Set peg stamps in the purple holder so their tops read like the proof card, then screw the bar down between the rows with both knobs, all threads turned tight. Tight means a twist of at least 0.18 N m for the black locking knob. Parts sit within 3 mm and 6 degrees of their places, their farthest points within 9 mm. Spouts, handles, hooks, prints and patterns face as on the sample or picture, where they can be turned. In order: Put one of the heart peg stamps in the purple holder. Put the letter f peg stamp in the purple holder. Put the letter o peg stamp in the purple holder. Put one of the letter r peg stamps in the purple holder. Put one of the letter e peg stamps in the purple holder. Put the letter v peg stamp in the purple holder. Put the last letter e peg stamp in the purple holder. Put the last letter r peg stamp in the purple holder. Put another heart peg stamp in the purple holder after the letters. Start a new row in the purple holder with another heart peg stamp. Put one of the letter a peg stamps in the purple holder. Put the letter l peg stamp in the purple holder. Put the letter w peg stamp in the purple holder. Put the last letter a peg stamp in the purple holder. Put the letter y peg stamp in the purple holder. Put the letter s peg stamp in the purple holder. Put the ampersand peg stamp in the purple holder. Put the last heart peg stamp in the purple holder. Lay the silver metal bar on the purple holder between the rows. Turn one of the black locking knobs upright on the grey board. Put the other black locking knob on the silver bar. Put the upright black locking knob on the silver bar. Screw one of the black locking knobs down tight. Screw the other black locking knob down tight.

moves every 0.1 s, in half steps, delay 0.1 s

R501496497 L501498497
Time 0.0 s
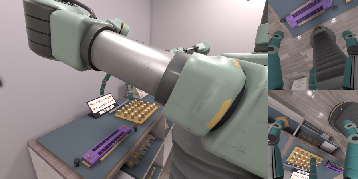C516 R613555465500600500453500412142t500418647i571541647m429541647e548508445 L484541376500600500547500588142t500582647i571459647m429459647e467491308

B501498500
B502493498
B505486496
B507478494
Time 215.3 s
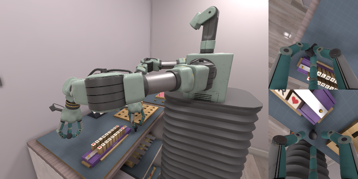C516 R498606419500600500533500594044t500470647i526515647m474515646e523522481 L420592375474597497459492591016t500508646i519491646m482490646e482523322

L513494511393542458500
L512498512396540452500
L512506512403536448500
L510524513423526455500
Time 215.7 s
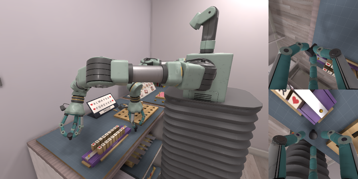C516 R498606419500600500533500595044t500470647i526515647m474515646e523522480 L421592375489586450484548586016t500508645i518490646m482490646e472516351

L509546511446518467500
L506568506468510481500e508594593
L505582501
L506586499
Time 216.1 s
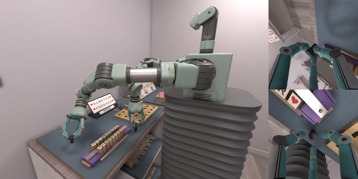C516 R498606419500600500533500594044t500470647i526515647m474515646e523522480 L422599376496569427502573569016t500508645i518490646m482490646e471523376

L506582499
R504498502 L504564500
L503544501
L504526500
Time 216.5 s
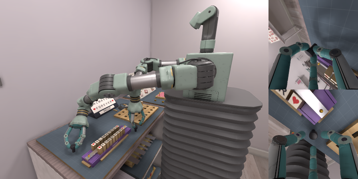C516 R498606419500600500533500594044t500470647i526515647m474515646e523522480 L422611376497567426503574567016t500508645i518490646m482490646e473535380

L504516500501500502500
hold
L504504500
hold
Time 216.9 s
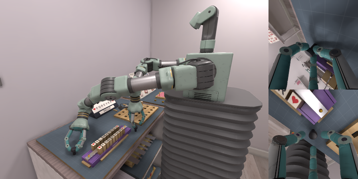C516 R498606419500600500533500594044t500470647i526515647m474515646e523522480 L422614376496568426503574567016t500508645i518490646m482490646e473538382

hold
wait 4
L506494499
Lt500497499i490503496
hold
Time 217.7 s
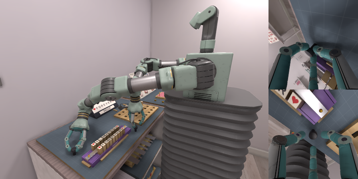C516 R498606419500600500533500594044t500470647i526515647m474515646e523522480 L422615376496568426503574568016t500508645i518490646m482490646e473539382

hold
hold
Lt500498499i495502498m505502498
Lt500500499i500501500m501500500
Lt500502500i501499500m499499500
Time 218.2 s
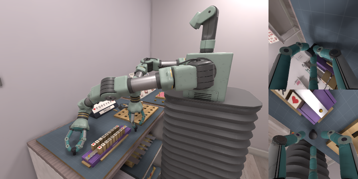C516 R498606419500600500533500594044t500470647i526515647m474515646e523522480 L422614376496568426503574568017t500508646i519490646m482490646e473538381

Lt500503500i502498500m498498500
Lt500504500i503498500m497498500
Lt500512501i507495500m493496500
Lt500515501i507495500m493496500
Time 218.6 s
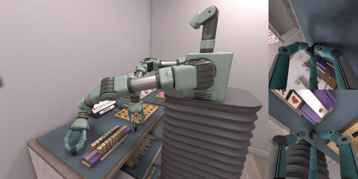C516 R498606419500600500533500594044t500470647i526515647m474515646e523522480 L422614376496568426503574568024t500512646i521489646m479489647e473538381

Li504497500m496497500
Lt500508500i499500500m501500500
Lt500508501i497502500
L506490506t500508501
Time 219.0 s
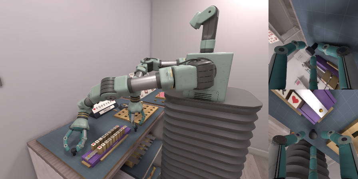C516 R498606419500600500533500594044t500470647i526515647m474515646e523522480 L422614375496568426503574568037t500522645i526486646m475486647e473538381

L505478513t500509502i498501500
L506464518509500499500t500509502
L505452513524500498500t500507502
L505448501547500498500t500501500
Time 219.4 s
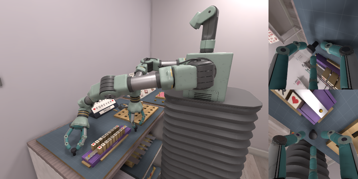C516 R498606419500600500533500594044t500470647i526515647m474515646e523522480 L422612377496569427503573569040t500530647i523487646m476487646e473537381

L504448484571500495500t500497500
L504452472590500496500t500496499
L503456466602500496500
L501460467596500498500t500498500
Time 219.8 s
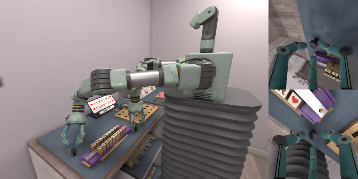C516 R498606419500600500533500594044t500470647i526515647m474515646e523522480 L423606376498589455505545589039t500528647i523487646m476487646e471526361

L502466471582500498500
L501472481560500500500
L501482490
hold
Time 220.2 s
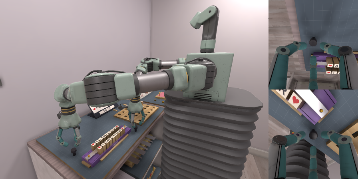C516 R498606419500600500533500594044t500470647i526515647m474515646e523522480 L423602373500600495505505600038t500527647i523487646m476487646e477525335

hold
L503496498
hold
hold
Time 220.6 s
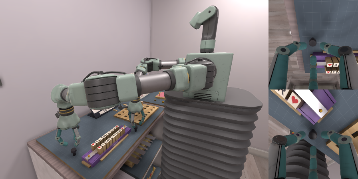C516 R498606420500600500533500594044t500470647i526515647m474515646e523522481 L422601373500600500505500600038t500527647i523487646m476487646e478526331

hold
L503496501500484500500t500503500i503498500m498498500
L504498502500464500500
L504500502500438500500
